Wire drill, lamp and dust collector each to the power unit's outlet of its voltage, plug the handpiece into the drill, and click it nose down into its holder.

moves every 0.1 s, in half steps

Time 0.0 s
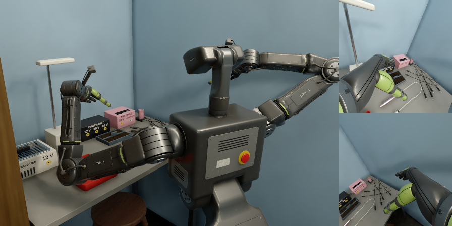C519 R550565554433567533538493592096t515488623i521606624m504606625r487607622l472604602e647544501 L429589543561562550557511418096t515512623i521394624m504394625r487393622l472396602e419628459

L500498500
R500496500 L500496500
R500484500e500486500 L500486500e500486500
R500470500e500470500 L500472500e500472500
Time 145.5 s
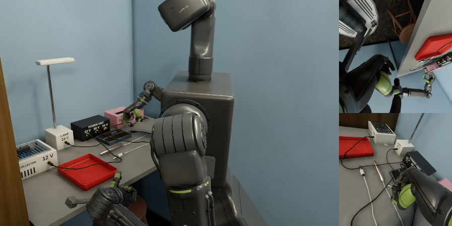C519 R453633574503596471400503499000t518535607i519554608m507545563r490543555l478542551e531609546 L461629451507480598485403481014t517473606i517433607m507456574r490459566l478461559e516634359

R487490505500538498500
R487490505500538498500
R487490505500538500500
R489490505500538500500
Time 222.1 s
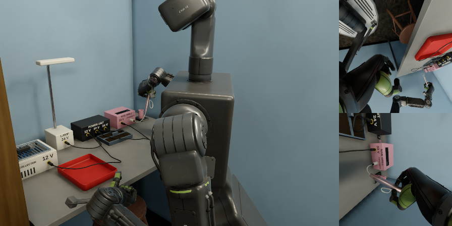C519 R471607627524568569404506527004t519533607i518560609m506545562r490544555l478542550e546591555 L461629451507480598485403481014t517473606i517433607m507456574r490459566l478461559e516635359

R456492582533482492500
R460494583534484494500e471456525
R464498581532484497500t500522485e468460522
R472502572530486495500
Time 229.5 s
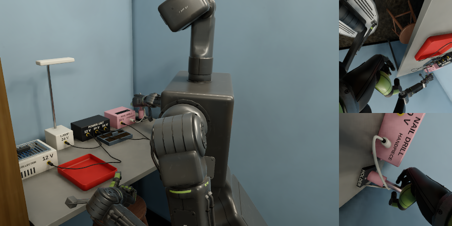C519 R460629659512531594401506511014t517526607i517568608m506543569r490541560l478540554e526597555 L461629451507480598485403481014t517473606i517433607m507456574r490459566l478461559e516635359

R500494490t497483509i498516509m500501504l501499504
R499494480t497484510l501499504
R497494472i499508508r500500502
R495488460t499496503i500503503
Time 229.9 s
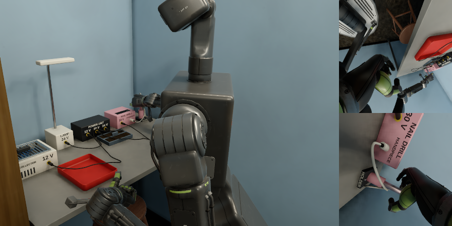C519 R459628656512531594401506511040t514509616i515584617m506544574r490541565l479539559e529599554 L461629451507480598485403481014t517473606i517433607m507456574r490459566l478461559e516635359

R494478448i500501501
R493470438t501500500
R494464432t501500500
R497460425
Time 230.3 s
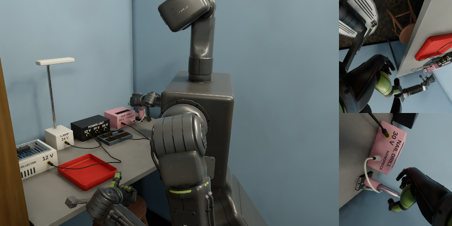C519 R458623643512531594401506511041t515508617i515585618m506544574r490540566l479539559e537602551 L461629451507480598485403481014t517473606i517433607m507456574r490459566l478461559e516635359

R502460421
R511464417
R523470416
R533476414
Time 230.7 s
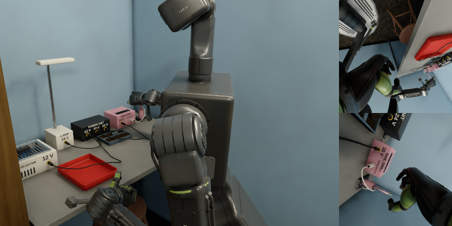C519 R459616627512531594401505511041t515508617i515585618m506544574r490540566l479539559e546605547 L461629451507480598485403481014t517473606i517433607m507456574r490459566l478461559e516635359

R539480415
R539484421
R535488430
R526490446
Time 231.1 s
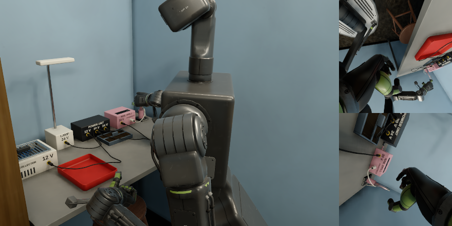C519 R468612608512531594401505511041t515508617i515585618m506544574r490540566l479539559e557608539 L461629451508480598485403481014t517473606i517433607m507456574r490459566l478461559e516635359

R518494463
R508496480
R502498491
hold
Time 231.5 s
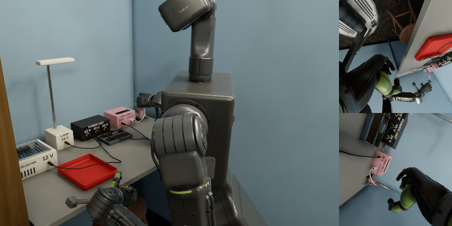C519 R471611603512531594401505511041t515508617i515585618m506544574r490540566l479539559e560609536 L461629451507480598485403481014t517473606i517433607m507456574r490459566l478461559e516635359

hold
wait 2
R496500499
R494500499
hold
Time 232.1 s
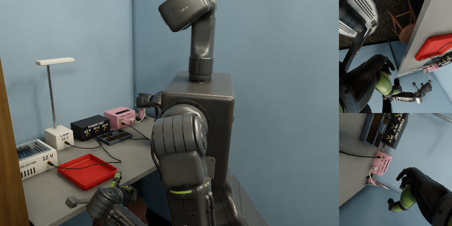C519 R471611603512531594401506511041t515508617i515585618m506544574r490540566l479539559e559609536 L461629451507480598485403481014t517473606i517433607m507456574r490459566l478461559e516635359

hold
hold
hold
hold
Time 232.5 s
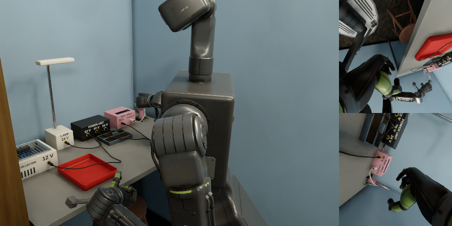C519 R471611603512531594401506511041t515508617i515585618m506544574r490540566l479539559e559609536 L461629451507480598485403481014t517473606i517433607m507456574r490459566l478461559e516635359

hold
hold
hold
hold
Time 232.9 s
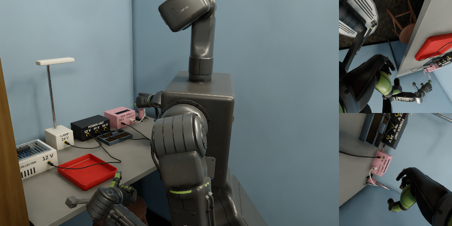C519 R471611603512531594401506511041t515508617i515585618m506544574r490540566l479539559e559609536 L461629451507480598485403481014t517473606i517433607m507456574r490459566l478461559e516635359

done
